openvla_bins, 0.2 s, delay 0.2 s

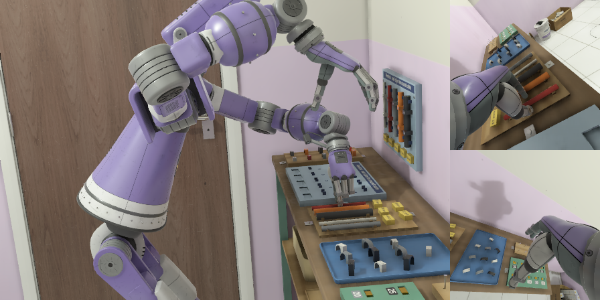R 245 -93 1370, 8 96 25, 96 -1 -27, 96, tips 15 -12 123, 21 106 124, 4 106 125, -13 107 122. L 316 141 1837, 8 96 25, -3 -25 97, 10, tips 15 -29 124, 15 -64 125, 6 -44 74, -10 -40 66. Base. Camera 626, -8 -97 -25

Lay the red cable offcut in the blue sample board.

128 128 128 128 128 128 255 128 128 128 128 128 128 128 128 128 128 128 128 128 131 129 128 128 128 27 128 128 128 128 128 128 128 128 128 128 128 128 128 128 128
